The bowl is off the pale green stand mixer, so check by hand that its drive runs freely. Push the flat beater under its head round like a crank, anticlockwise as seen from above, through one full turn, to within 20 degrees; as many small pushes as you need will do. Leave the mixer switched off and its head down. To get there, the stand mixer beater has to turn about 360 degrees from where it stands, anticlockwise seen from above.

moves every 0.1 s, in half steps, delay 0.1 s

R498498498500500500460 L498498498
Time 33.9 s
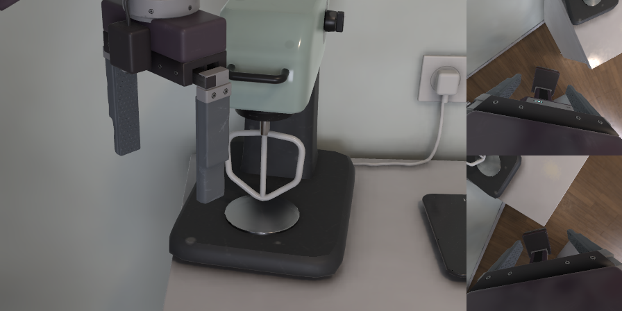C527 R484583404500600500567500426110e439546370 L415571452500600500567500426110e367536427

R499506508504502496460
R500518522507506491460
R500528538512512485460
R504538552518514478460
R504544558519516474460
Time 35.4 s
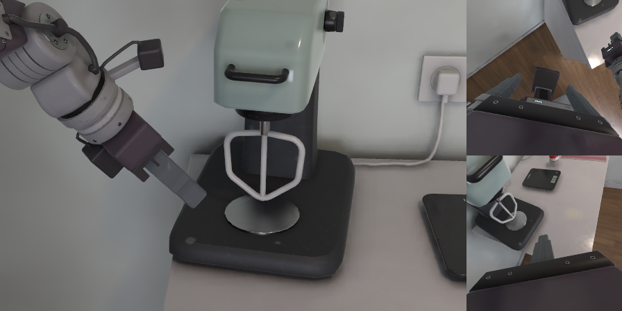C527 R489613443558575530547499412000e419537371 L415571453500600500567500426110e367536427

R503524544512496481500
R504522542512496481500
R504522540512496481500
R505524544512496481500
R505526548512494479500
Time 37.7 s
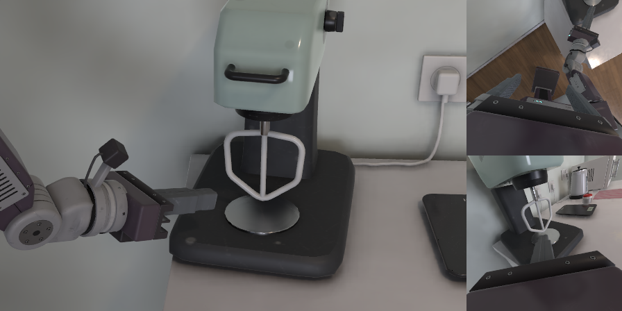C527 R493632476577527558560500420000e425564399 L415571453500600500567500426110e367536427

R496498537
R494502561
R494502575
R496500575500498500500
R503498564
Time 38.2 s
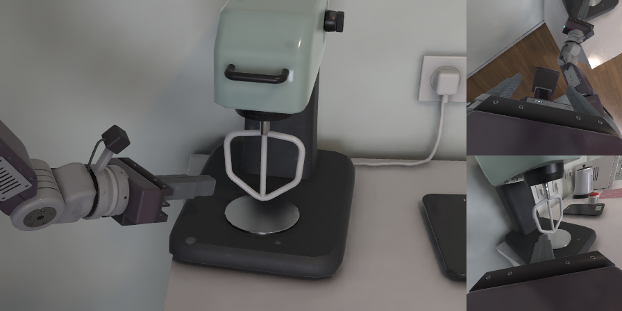C527 R493632486577527558560500420000e424571404 L415571453500600500567500426110e367536427

R517498542
R528498521
R526498495
R517500474
R513500456
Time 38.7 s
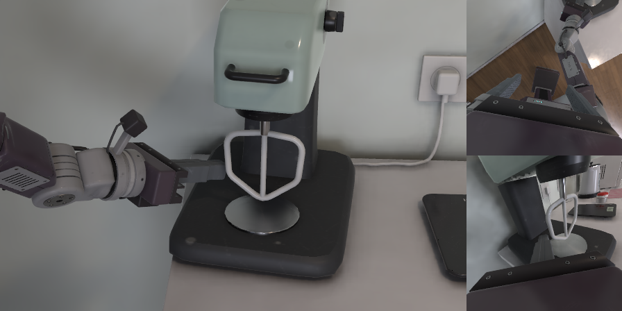C527 R497633498576528558561499421000e426580407 L415571453500600500567500426110e367536427

R514502446
R528504445
R533506454
R534504464
R533502474
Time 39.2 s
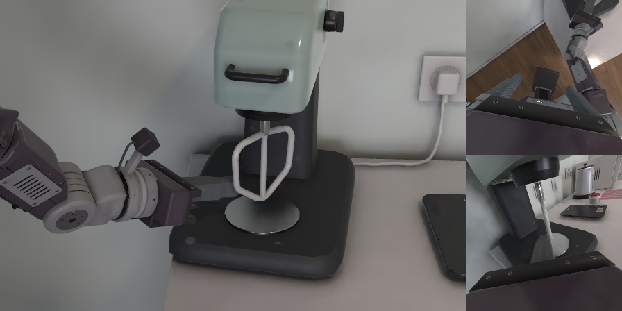C527 R501634487576527559561500421000e430573402 L415571453500600500567500426110e367536427

R537502484
R540504494
R542502500
R544500501
R545496503
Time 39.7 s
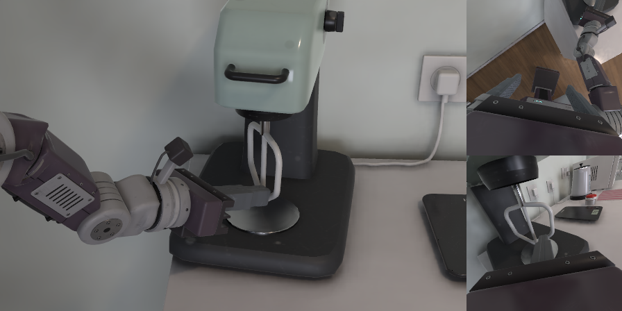C527 R512635483576527559561500421000e436576401 L414571453500600500567500426110e367536427

R541494508
R525492511
R509494509
R490494497
R470496485
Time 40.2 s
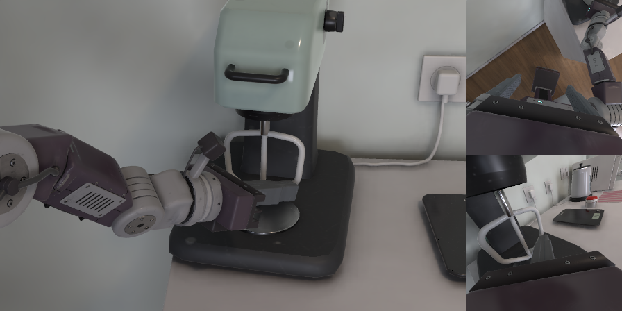C527 R522634485576527558561500421000e440581400 L415571453500600500567500426110e367536427

R443494478
R419494478
R407492492
R408492508
R421494531
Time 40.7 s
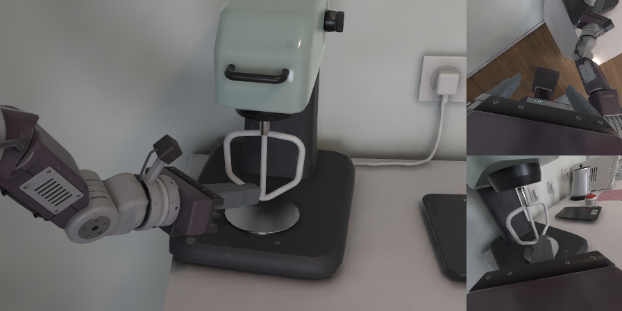C527 R506633482576527559561500421000e432571400 L415571452500600500567500426110e367536427

R437498549
R464498556
R490500553
R512498537
R526498517
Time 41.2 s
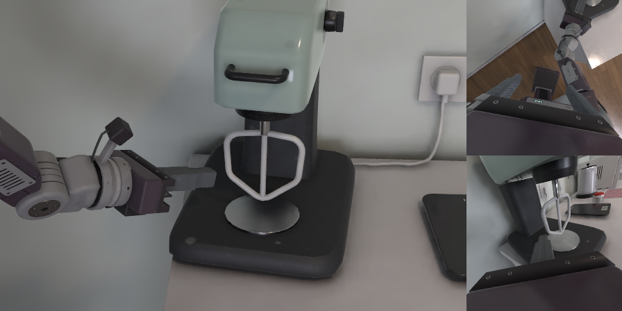C527 R493633492577527558561500420000e424575406 L414571453500600500567500426110e367536427

R527498493
R521498472
R521500453
R532502442
R541506447
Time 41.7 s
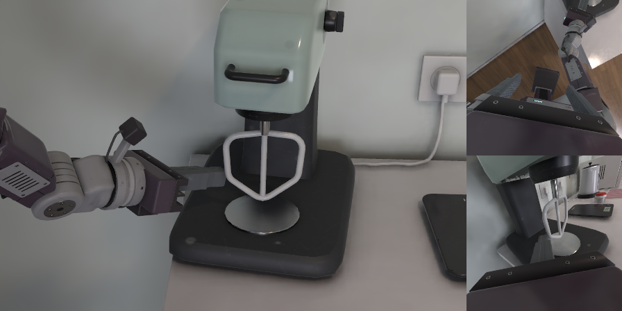C527 R497633492576527559562499421000e427575405 L414571453500600500567500426110e367536427

R538504460
R539502474
R541502486
R544504495
R546502501
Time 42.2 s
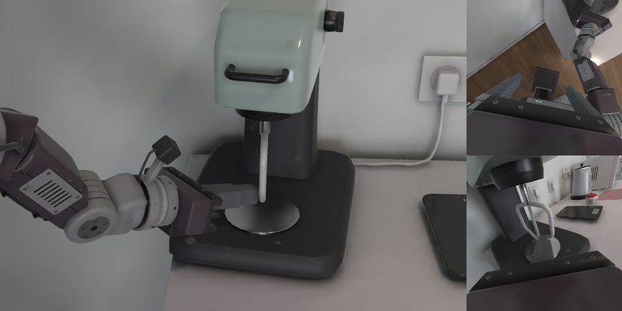C527 R509634483576527559561500421000e434574401 L415571453500600500567500426110e367536427

R551498503
R549494503
R533494507
R513494509
R492494499
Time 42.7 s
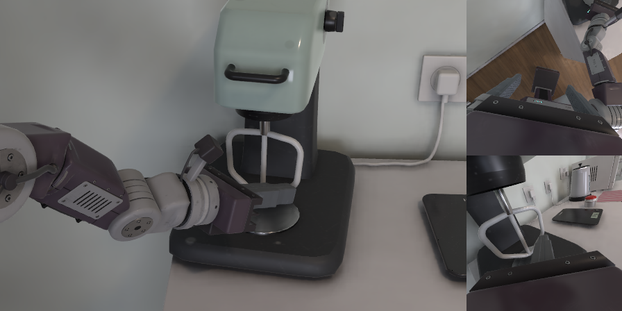C527 R521635484576527558561500421000e440580400 L415571453500600500567500426110e367536427

R476496484
R456496466
R437496452
R423494442
R421494440
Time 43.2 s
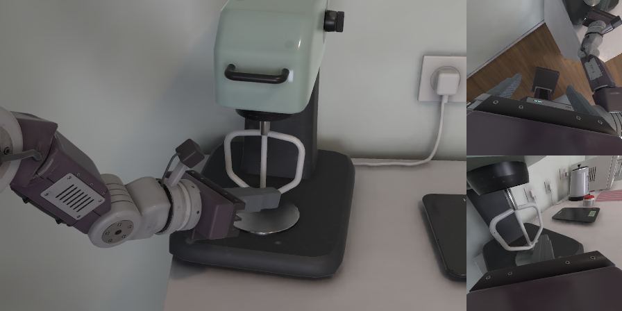C527 R515634480576527559561500421000e436572399 L415571453500600500567500426110e367536427

R434494449498500498500
R452496461
R474498479
hold
R498498498
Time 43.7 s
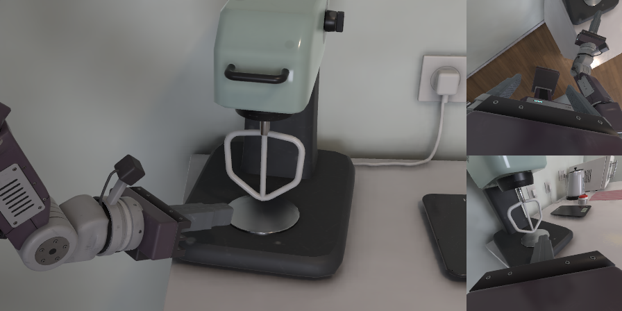C527 R499633468576527559561499421000e430562396 L414571453500600500567500426110e367536427

hold
R496496496500500500540
R482488486498500498540
R465478472498500498540
R452470463498500498540
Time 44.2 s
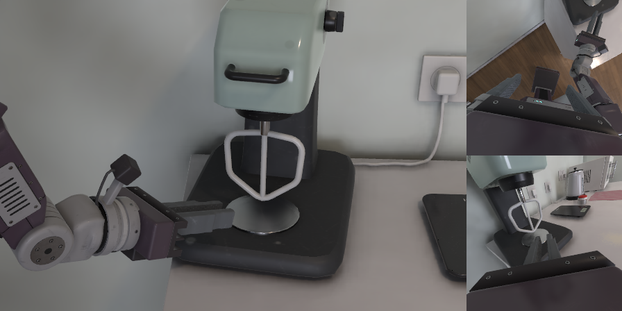C527 R497632466576527558561498421030e429560395 L415571453500600500567500426110e367536427

R445468458498500500540
R447468459500500500540
R454472465500500498530
R467480475
R480486484
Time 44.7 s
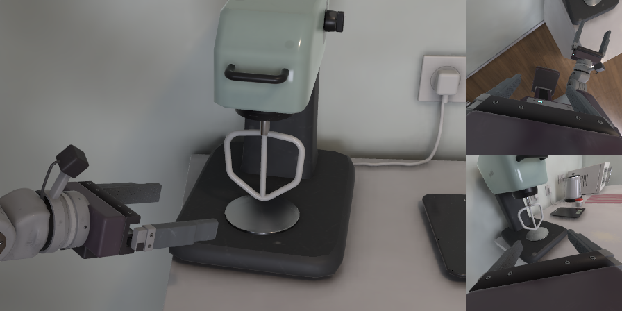C527 R484625456576527559562496421110e421550389 L414571453500600500567500426110e367536427

R491494491
hold
R498498498
hold
hold
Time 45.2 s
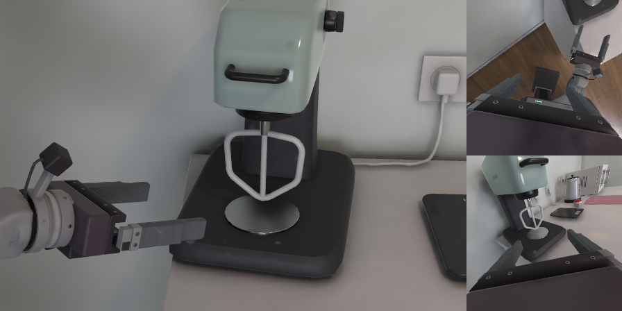C527 R481623454576527558562496421110e419548388 L415571453500600500567500426110e367536427

hold
hold
R498498498
hold
hold
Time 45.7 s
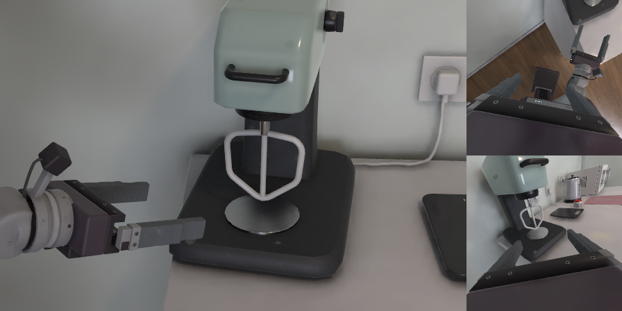C527 R481623454576527558562496421110e419548388 L415571453500600500567500426110e367536427

hold
hold
hold
hold
hold
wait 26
done
